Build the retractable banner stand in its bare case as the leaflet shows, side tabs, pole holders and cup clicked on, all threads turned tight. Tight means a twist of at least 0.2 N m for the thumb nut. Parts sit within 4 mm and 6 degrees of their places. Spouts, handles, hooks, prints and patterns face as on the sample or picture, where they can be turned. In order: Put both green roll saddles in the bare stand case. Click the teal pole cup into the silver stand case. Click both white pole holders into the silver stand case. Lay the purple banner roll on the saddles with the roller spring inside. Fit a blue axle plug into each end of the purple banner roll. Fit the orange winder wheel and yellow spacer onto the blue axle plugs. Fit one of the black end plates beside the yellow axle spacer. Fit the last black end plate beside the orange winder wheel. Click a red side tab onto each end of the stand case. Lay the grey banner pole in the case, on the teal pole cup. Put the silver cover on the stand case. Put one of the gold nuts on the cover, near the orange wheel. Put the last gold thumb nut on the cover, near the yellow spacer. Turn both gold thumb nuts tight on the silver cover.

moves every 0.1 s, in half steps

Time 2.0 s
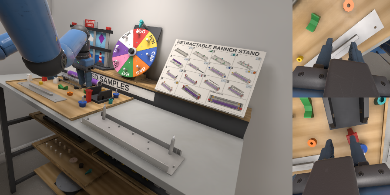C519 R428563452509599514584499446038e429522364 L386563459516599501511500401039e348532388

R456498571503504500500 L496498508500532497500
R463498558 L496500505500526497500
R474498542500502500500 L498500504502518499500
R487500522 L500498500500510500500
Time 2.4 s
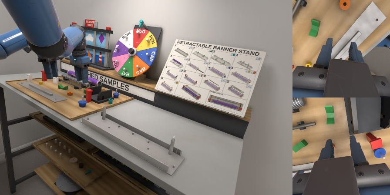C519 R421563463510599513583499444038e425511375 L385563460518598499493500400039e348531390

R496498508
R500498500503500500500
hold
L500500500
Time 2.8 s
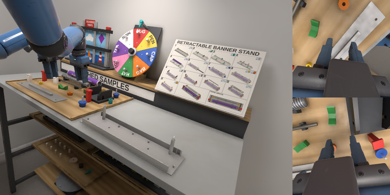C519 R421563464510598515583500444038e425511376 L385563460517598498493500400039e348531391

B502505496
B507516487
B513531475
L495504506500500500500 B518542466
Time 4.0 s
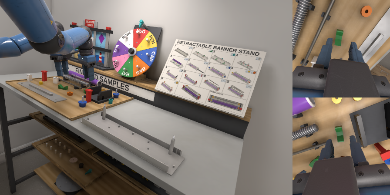C519 R426562476512598513573500432038e416511390 L390562478516599497478500403039e343531416

hold
hold
hold
hold
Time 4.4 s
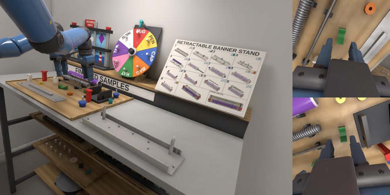C519 R424563478512598513574500432038e416511390 L388563480517598496478500402039e342531416

hold
hold
R499514498 L500514500
R497534502 L500532503
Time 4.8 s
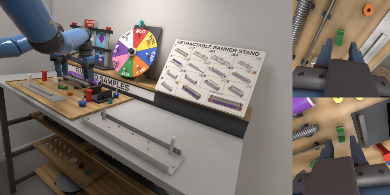C519 R425565477512598513574500432038e416511390 L389565479517599496478500402039e342531416

R498550504 L500550503
R501558502500502500500 L500558503
R502554499 L500554500
R502544499501500502493 L500544497502500499493
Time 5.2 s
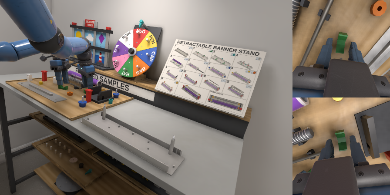C519 R425577478512598513573500432038e416510391 L389577480517599496478500403039e341532414

R500530500 L500530497
R499520498 L500520500
L500510500
R500504500
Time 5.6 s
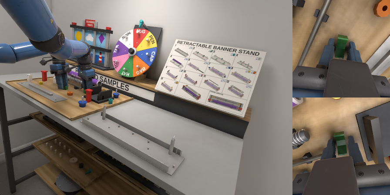C519 R425581477512598513573500432031e416510391 L389581480517598496478500403032e340533413

hold
R500498500500500500478 L499498498500500500478
hold
L500500500
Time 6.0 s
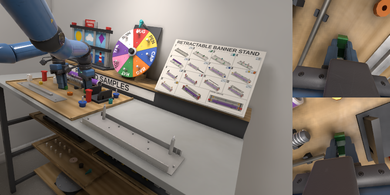C519 R425581478511598513573500432019e416509391 L389581480517598496478500403019e340533412

L500500500
hold
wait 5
R500480500 L498480501
R500456500 L500456500
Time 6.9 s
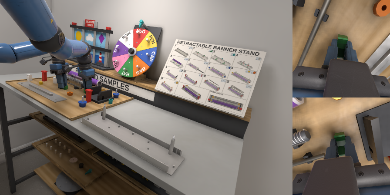C519 R425579478512598513573501432019e416510391 L389579480517598496478500403019e340533413

R499434498 L502434499
R504424492 L506422495500498500500
R527434470 L527432480498488501500
R552454446499498498500 L551454461498478501500
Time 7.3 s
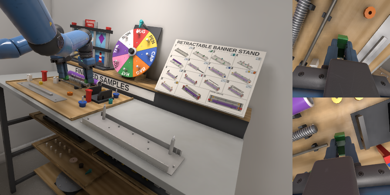C519 R426566477512598513573501432019e417513388 L390566479517598497480501402019e343532414

R570476430499496498500 L567476452500470500500
R578494424500496500500 L575492446500468500500
R578502421498496501500 L576500445500468500500
R577502422497496500500 L575500446500466500500
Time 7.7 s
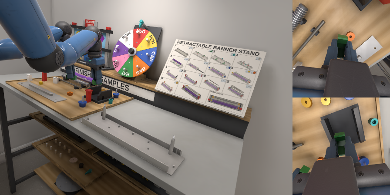C519 R443561459511598514575501434019e423523374 L407561466517599502505501400019e348532410

R575502423499496498500 L573500447499466498500
R575502423 L571498449500466497500
R575500423500496500500 L572498446500466497500
R575500423 L575500446499466498500
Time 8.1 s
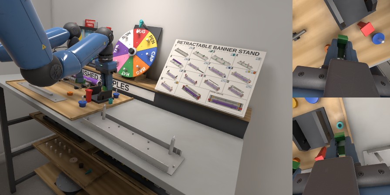C519 R459562442511598514577501437019e428529362 L423561454517598506531501405019e353531406

R577500422499496498500 L575500446500466500500
R575500423499496498500 L573500447500468500500
R575500423500496500500 L573498447499468498500
R575500423 L572498446499466498500
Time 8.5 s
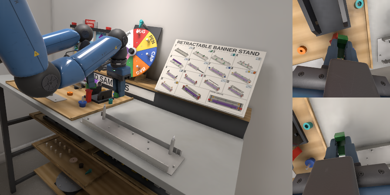C519 R476562424510598515579501439019e431533352 L440562442514598510554501416019e363528403

R573500425499496498500 L572500446500466500500
R573500425 L571500449500466500500
R571500429499498498500 L568498451499468498500
R563500435498496501500 L562498453500472497500
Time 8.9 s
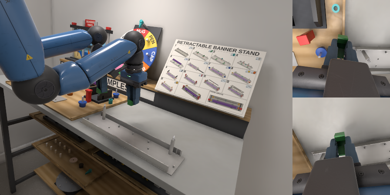C519 R492562407510598515581500441019e434534345 L455562430511598513574501433019e374522400

R550500450 L548498464502478499500
R534498465 L530498477500484500500
R515498484499500498500 L514498489
hold
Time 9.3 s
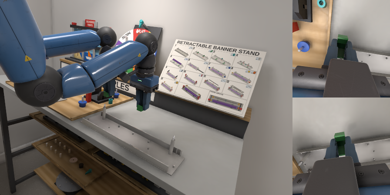C519 R500562399509599515582501442019e437534343 L463562424509598515582501442019e381518398

hold
hold
L500500500
B496497500
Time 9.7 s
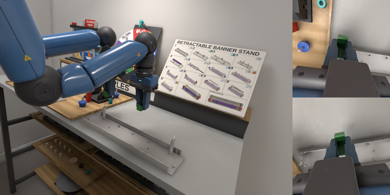C519 R500562399510599514582500442019e437534343 L463561425510598515582500442019e381518398

B489490500
B481483501
R500498490 B475477501
B471474500
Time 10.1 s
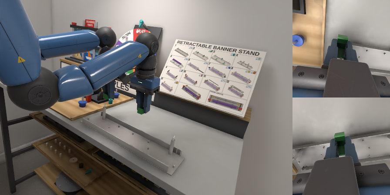C519 R501562393510599514582500442019e438534334 L464562418510599514582500442019e382518388

B468471500
B468471500
B470473500
B475477500
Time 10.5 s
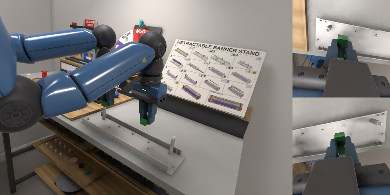C519 R504562370510598515582501442019e441534315 L467561395510598515582501442019e385518369

B480482501
B487488501
B494495500
hold
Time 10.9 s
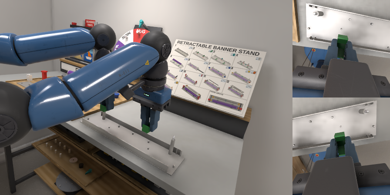C519 R505562361510598515582501442019e442534306 L468561387510598515582501443019e386518361

hold
hold
hold
hold
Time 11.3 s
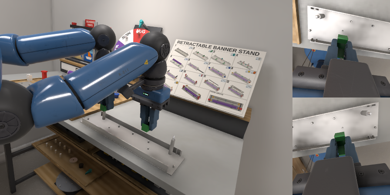C519 R505562363510599514582500442019e442534307 L468562389510598514582500443019e386518361

R501518494 L501516494
R502540496 L502540499
R503558500 L501560502
R502568503 L502568503
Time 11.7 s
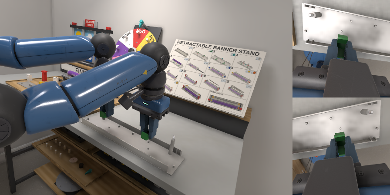C519 R505570362509599514582500442019e441534305 L469569388509598515582501443019e385518361

R501558502 L501560502
R500540500 L500540500
R499520498 L499520498
hold
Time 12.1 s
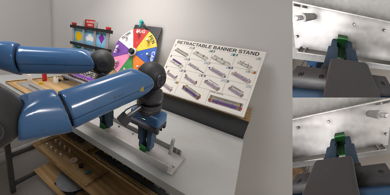C519 R505580362510599514582500442019e439535304 L469579388510598515582501442019e385519361

L499498498
R500498500
hold
hold
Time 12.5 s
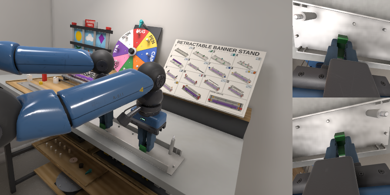C519 R505579362510599514582500442019e439535304 L469579388510598515582500442019e385519361

hold
R501500502
hold
R500498500
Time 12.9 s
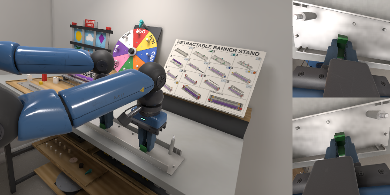C519 R506580362510599514582500442019e439535304 L469579388510598515582501442019e385519361

hold
hold
R499502498 L500502500
R498504497 L500504500
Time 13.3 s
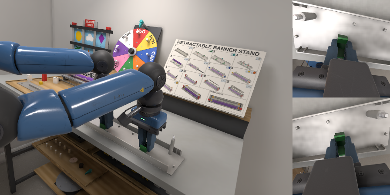C519 R506580362510599514582500442019e439535304 L469580388510598515582501442019e385519361

R499506498 L500506500
R500508500 L500510500
R500512500 L500512500
R500514500 L500512500
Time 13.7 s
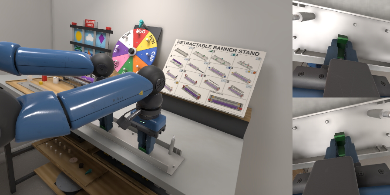C519 R505582362510599514582500442019e439535303 L469582388510598515582501443019e385518361

L500508500
hold
hold
R500502500500500500511 L500502500500500500511
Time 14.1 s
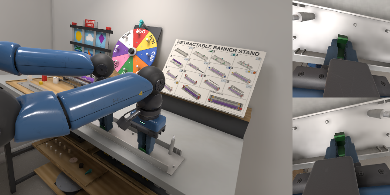C519 R505582362510599514582500442019e439535303 L469582388510598515582501443019e386518361

R500500500 L500500500
hold
R499496498 L500496500
R499478498 L500478500
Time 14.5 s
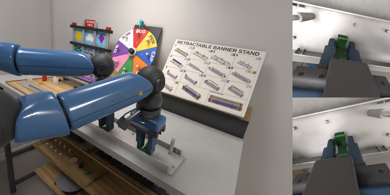C519 R505581362510599514582500442030e438535303 L469581388510598515582501442030e385518361

R500456500 L500458500
R500434500 L499436498
R496422505500498500508 L496424501
R477436530500490500500 L481436512
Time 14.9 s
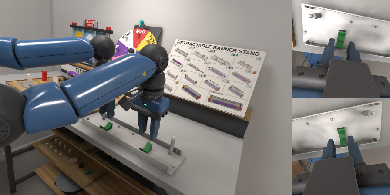C519 R505567363510598515583500444030e440534305 L468567388510598515582500442030e385519361

R459458558500482500500 L465458524
R445478579500474500500 L453480530
R437494590498470501500 L446494535
R434500592498470501500 L444500535
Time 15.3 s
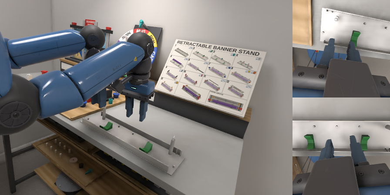C519 R492563381507599515592500461038e441532312 L458563395510598515582500442030e379523363

R436500591500470500500 L445500534
R436498588503470500500 L445500534
R436498588503470500500 L445500534
R436500588500472500500 L447500533
